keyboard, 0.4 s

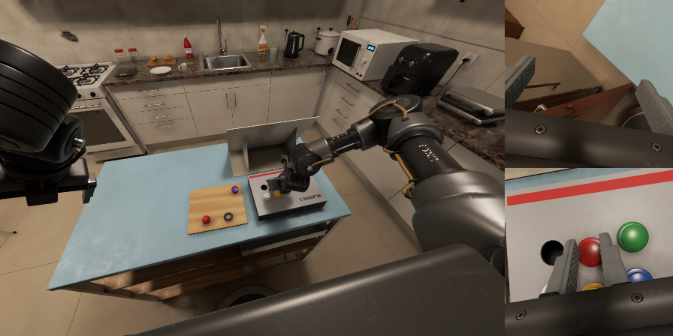R 98 603 441, -19 82 54, 95 0 32, 23. L -417 299 169, -62 78 -9, 62 55 56, 110. Base. Camera 681, 0 75 66, 100 0 0

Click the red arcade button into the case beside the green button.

R> d1 f6 w1 x23
